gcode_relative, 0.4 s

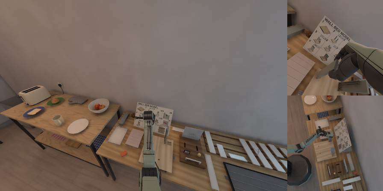R 656 318 235, -1 0 -100, 97 25 -1, 26, tips 20 25 149, 20 86 150, 8 54 76, -14 52 67. Base. Head 31 33. Camera 107 46 957, 72 43 -55, 51 -86 0

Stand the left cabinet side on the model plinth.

G91 G1 X-0.7 Y-0.3 Z0.3 A0.0 B0.0 C0.0 S31.6
M100 (thumb) -0.6 -17.1 2.6
M100 (index) -2.1 16.1 2.6
